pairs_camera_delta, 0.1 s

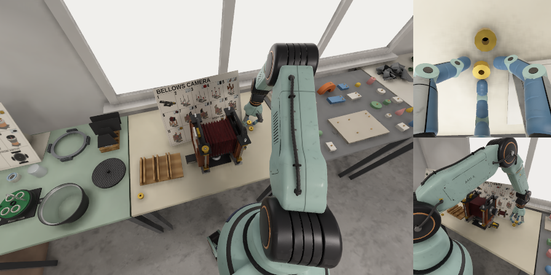R 243 -90 977, 0 56 83, -95 -25 17, 38, tips 0 -27 147, 23 13 147, -23 14 147. Base. Camera 771, 0 -56 -83

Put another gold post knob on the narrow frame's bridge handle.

position x=+0 y=+0 z=+0 grip=-2 thumb thumb_x=+0 thumb_y=+2 thumb_z=+0 index index_x=-2 index_y=-1 index_z=+0 middle middle_x=+2 middle_y=-1 middle_z=+0 | base forward=+0 left=+0 turn_left=+0.0
